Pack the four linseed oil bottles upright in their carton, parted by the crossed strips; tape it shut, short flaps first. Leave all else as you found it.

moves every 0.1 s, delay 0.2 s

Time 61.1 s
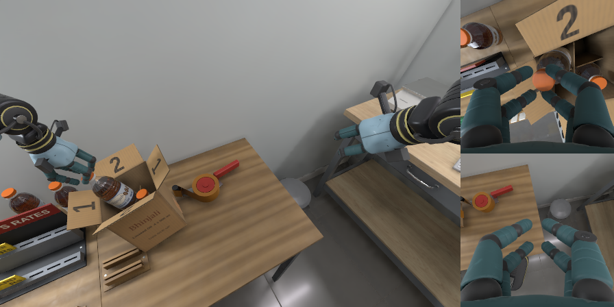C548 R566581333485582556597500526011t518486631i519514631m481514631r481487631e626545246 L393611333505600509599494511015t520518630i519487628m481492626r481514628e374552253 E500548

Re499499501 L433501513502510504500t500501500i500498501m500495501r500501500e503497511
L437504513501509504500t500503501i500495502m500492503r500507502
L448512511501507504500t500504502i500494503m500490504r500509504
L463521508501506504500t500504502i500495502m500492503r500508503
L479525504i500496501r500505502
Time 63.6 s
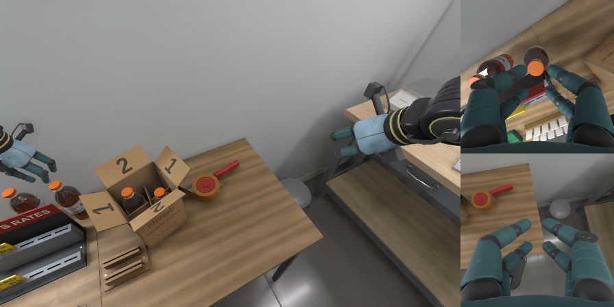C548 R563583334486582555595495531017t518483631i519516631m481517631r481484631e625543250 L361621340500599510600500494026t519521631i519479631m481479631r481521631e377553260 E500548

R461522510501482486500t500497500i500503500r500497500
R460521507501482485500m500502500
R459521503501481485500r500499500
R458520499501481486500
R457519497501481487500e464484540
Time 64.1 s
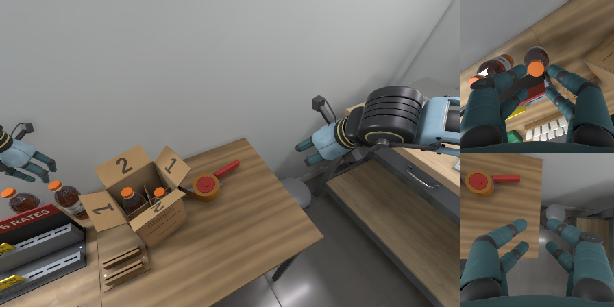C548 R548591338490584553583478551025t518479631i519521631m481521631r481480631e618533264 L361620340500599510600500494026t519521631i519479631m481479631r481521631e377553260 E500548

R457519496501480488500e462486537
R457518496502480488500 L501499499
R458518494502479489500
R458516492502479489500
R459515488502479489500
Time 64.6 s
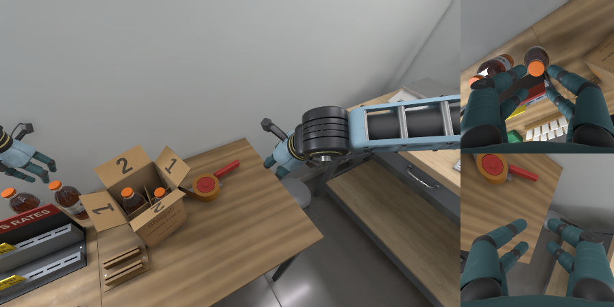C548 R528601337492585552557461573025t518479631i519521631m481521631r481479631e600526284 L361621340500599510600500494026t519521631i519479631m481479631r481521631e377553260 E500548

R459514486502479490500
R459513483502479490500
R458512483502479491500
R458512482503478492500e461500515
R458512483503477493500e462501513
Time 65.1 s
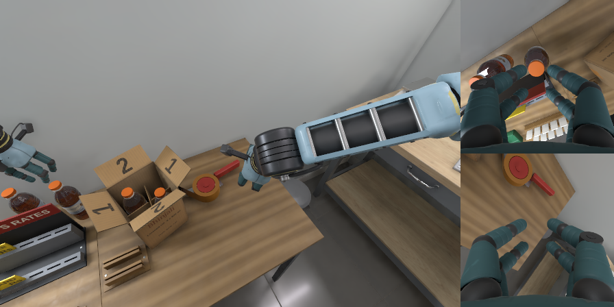C548 R510607332490585551525452584025t518479631i519521631m481521631r481479631e583525294 L361621340500599510600500494026t519521631i519479631m481479631r481521631e377553260 E500548

R460511481503477494500e464501510
R460509480503477494500
R461507477503477494500
R462505474503477495500
R463503473504477496500
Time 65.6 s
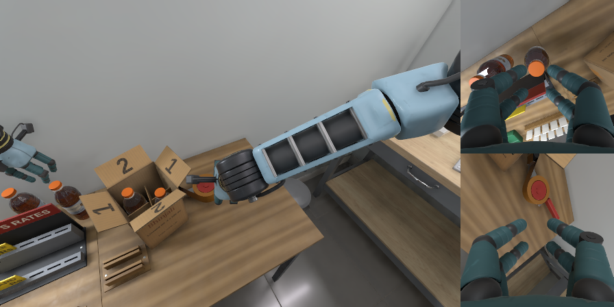C548 R492612324482585550491448585025t518479631i519521631m481521631r481479631e568526298 L361621340500599510600500494026t519521631i519479631m481479631r481521631e377553260 E500548

R463502472504477497500
R463501471504477498500
R463501471504477499500
R463501472505477499500
R465502473505478499500
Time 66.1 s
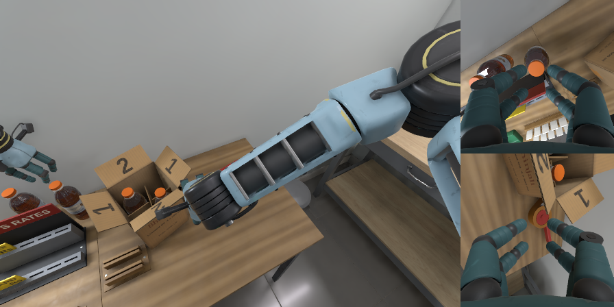C548 R475613313470583547461444574025t518479631i519521631m481521631r481479631e556526299 L361621340500599510600500494026t519521631i519479631m481479631r481521631e377553260 E500548

R471502478504482500500
R479501483503486500500
R489500490
hold
hold
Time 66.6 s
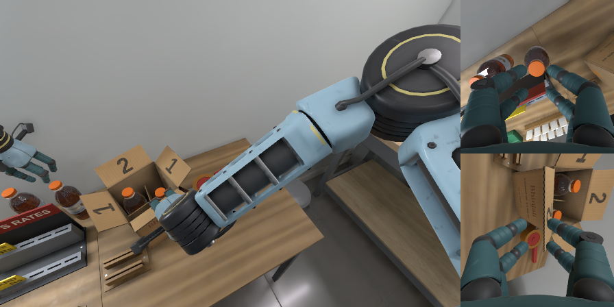C548 R463614305460581543445441559025t518479631i519521631m481521631r481479631e548527298 L361621340500599510600500494026t519521631i519479631m481479631r481521631e378553260 E500548

hold
hold
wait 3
R503500499
hold
hold
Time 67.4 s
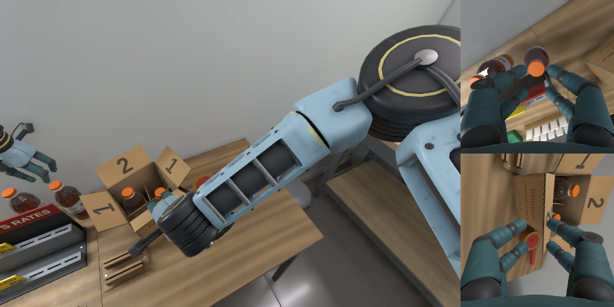C548 R463614304459581543444441558025t518479631i519521631m481521631r481479631e547527298 L361621340500599510600500494026t519521631i519479631m481479631r481521631e377553260 E500548

hold
hold
R497503502
R493508506
R485515513
R480521517i500499500m500499500
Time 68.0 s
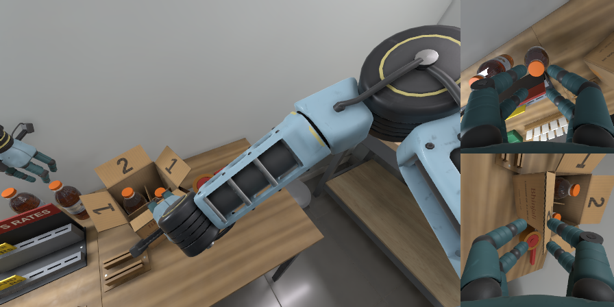C548 R462615305459581543444441558025t518479631i519521631m481521631r481479631e546528298 L361621340500599510600500494026t519521631i519479631m481479631r481521631e377553260 E500548

R478523520t500505499i500492498m500492498r500508498
R479522518t500504500i500496500m500496500r500504500
R484516514t500505499i500492498m500492498r500508498e489524502
R490511509500499501500t500501501i500501501m500500501r500500501e496521503
R496505505t500505498i500492497m500492497r500508497e500516503
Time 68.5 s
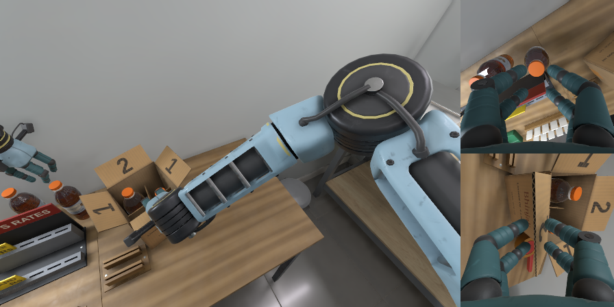C548 R455622312460581542444442558018t518482630i519516630m481517630r481483630e540535299 L361621340500599510600500494026t519521631i519479631m481479631r481521631e377553260 E500548

R500502502t500499501i500503501m500503501r500498501
Rm500503501r500497501
Rt500502502i500499502m500499502r500501502
Rt500504500
Rt500506500i500495500m500495500r500504500
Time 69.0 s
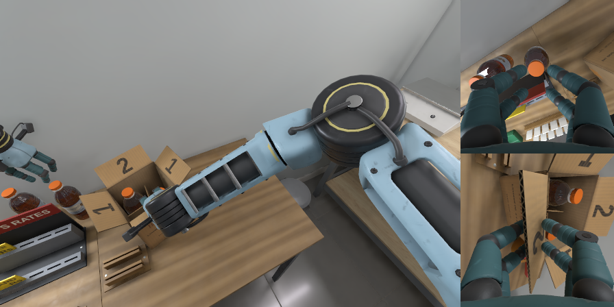C548 R452625315459581542444441558015t518484631i519515631m481515631r481485630e539540300 L361621340500599510600500494026t519521631i519479631m481479631r481521631e377553260 E500548

Rt500506500i500494500m500495500r500505500
Rt500505500i500494500m500494500r500505500
Rt500506500i500500499m500500499r500505500
Rt500501499i500501499m500501499r500505500
R500498500499500499500t500507496i500487494m500488494r500510495
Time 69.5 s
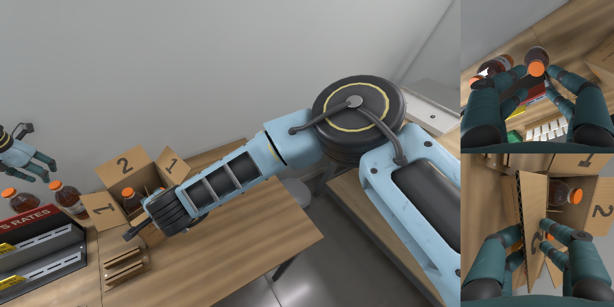C548 R452625315459581542444441558002t518491632i519510632m481510632r481491631e540540300 L361621340500599510600500494026t519521631i519479631m481479631r481521631e377553260 E500548

R499496501498501498500t500513493i500475488m500476489r500518490
R498492503496501495500t500518490i500468481m500469482r500525483
R498490502494500494500i500471483m500472484e497500499
R501487499493500493500e500501500
R505486494492500494500i500473484e503500501
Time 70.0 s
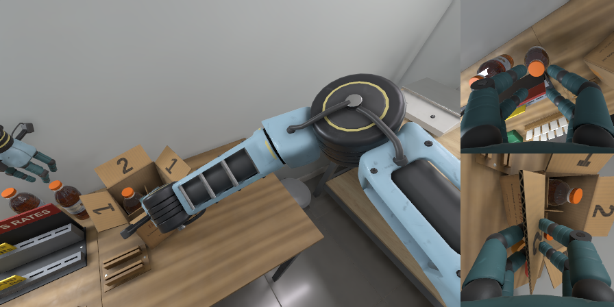C548 R451624316462583540442445560000t518494630i519507630m481508630r481494631e539539299 L361621340500599510600500494026t519521631i519479631m481479631r481521631e378553260 E500548

R513488486495501495500e506495501
R519491480497502498500e510493502
R524493475499503499500
R526494474500503500500
R528495476500504500500
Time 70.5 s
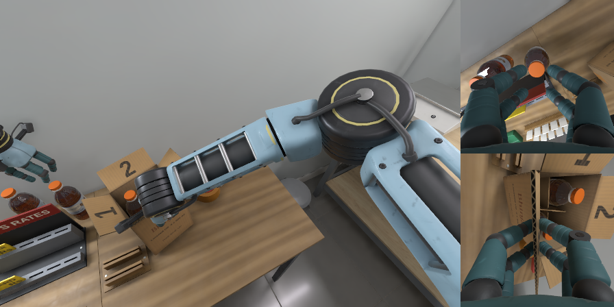C548 R455621311468589533439454565000t518494630i519508631m481508631r481494630e542538299 L361621340500599510600500494026t519521631i519479631m481479631r481521631e378553259 E500548

R528497476500505500500
R529498477500506499500
R529498477500507499500
R530498478499508499500
R531498479498509499500i500473483m500472482r500523485
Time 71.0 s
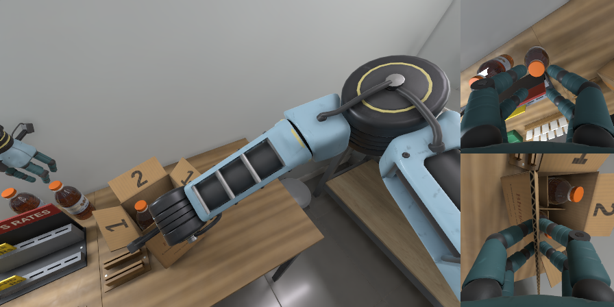C548 R465620303470589535443454568000t518494630i519507631m481508631r481495630e547535300 L361621340500599510600500494026t519521631i519479631m481479631r481521631e378553259 E500548

R532497481497511498500
R533497483496512497500
R532498484496512497500
R530500486497511497500
R525502488498510498500
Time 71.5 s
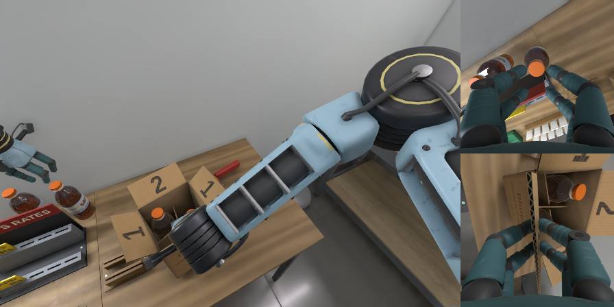C548 R478620295477591535452458577000t518493630i519507631m481508631r481495630e554533300 L361621340500599510600500494026t519521631i519479631m481479631r481521631e378553260 E500548

R520504490499508498500
R515505491500506499500
R512506491501505500500
R509505492i500475484
R506506494501502500500t500514494i500480489m500478488r500518490
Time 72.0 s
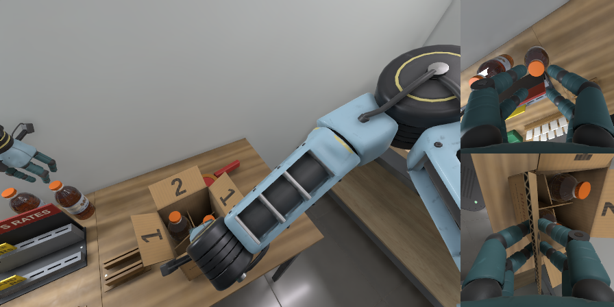C548 R487622290482592535460461583000t518493630i519506631m481509631r481495630e556533301 L361621340500599510600500494026t519521631i519479631m481479631r481521631e377553260 E500548

Rt500505498i500493497m500492497r500506497
Rt500499500i500501500m500501500r500499500
Rt500497500i500503500m500503500r500497500
Rt500496500i500505500m500505500r500496500
Rt500490499i500513500m500510499r500489500
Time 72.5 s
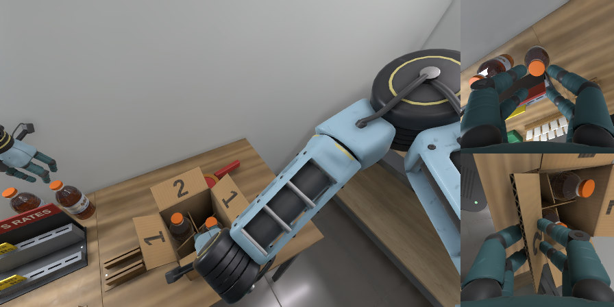C548 R489624289482591536461459583001t518490631i519507631m481510632r481493631e556534302 L361621340500599510600500494026t519521631i519479631m481479631r481521631e378553261 E500548

Ri500511500
Rt500495500i500507500m500505500
R500499498501500500500m500501500
R501500498
R502499498500500500500t500499500i500501500m500501500r500498500
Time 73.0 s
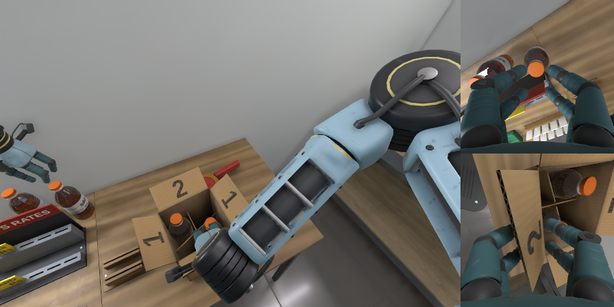C548 R488624289483592536462460583022t518481631i519519631m481520631r481482631e555534301 L361621340500599510600500494026t519521631i519479631m481479631r481521631e377553260 E500548

R503496496498500500500m500501500
R504490493496500499500t500497500i500503500m500503500r500497500
R506481487494500497500
R508473484491501496500t500494500i500506500m500506500r500494500
R506469487490505496500t500487500i500514500m500513500r500486500
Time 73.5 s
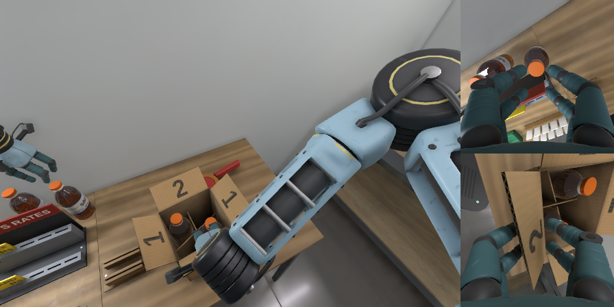C548 R489623288483592535461461584025t518479631i519520631m481521631r481480631e556533301 L361621340500599510600500494026t519521631i519479631m481479631r481521631e377553260 E500548

R503469494489509498500t500495500i500506500m500505500r500494500
R498472505490514499500t500487500i500514500m500514500r500486500
R494476515491517501500t500480500i500520500m500521500r500480500
R490485522491519501500m500519500
R488492527492521501500
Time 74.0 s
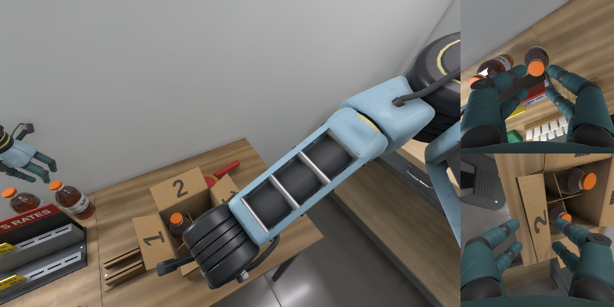C548 R490610285490597522470476592053t518465631i519534631m481534632r481466631e562529300 L361621340500599510600500494026t519521631i519479631m481479631r481521631e377553260 E500548

R487498529492521501500
R486501531492521502500
R486502532493521502500
R487503532493521502500
R487503531493520502500
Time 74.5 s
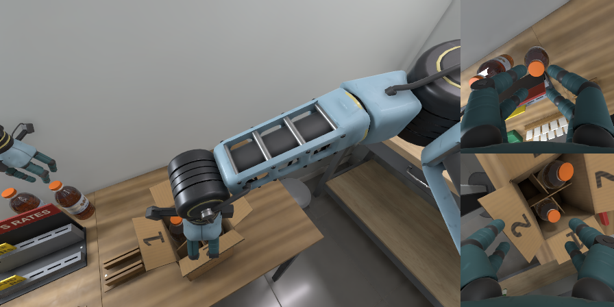C548 R485608297494599512500488599083t518450631i519549631m481549631r481451631e561533301 L361621340500599510600500494026t519521631i519479631m481479631r481521631e377553260 E500548

R488502530493519502500
R490502524494516502500
R493501517496512501500
R496501509
hold
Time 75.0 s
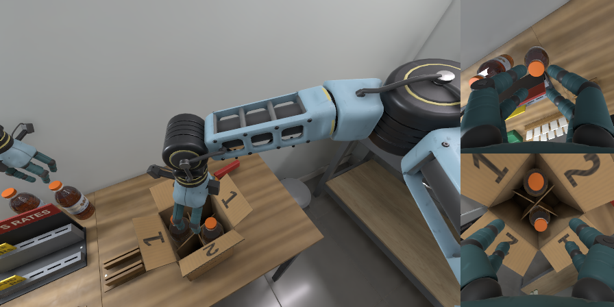C548 R479609309494600503525498597084t518450631i519549631m481550631r481451631e558537302 L361621340500599510600500494026t519521631i519479631m481479631r481521631e377553260 E500548

hold
hold
R501505498501498501500
R499512497500495501500
R497524496500491501500
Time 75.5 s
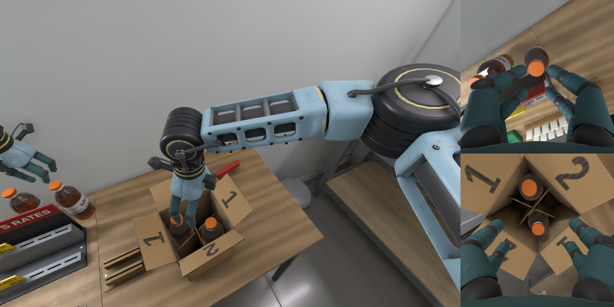C548 R478609311494600502531500595084t518450631i519549631m481550631r481451631e556538302 L361621340500599510600500494026t519521631i519479631m481479631r481521631e377553260 E500548

R495533494500487500500
R495541494501486500500
R495544494501487500500e485522501
R497546496501491501500e487521500
R499548497e488523500
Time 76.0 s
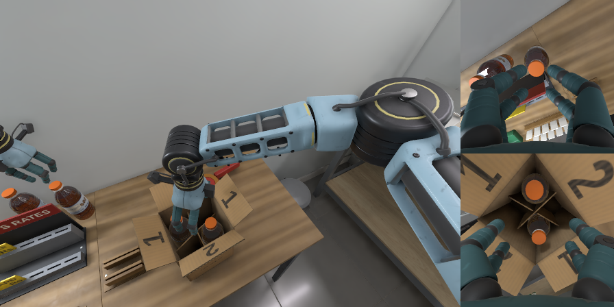C548 R476621310493600501516500599084t518450631i519549631m481550631r481451631e553546303 L361621340500599510600500494026t519521631i519479631m481479631r481521631e377553260 E500548

R501549498
R501546499
R501540499
R501532499
R501522499
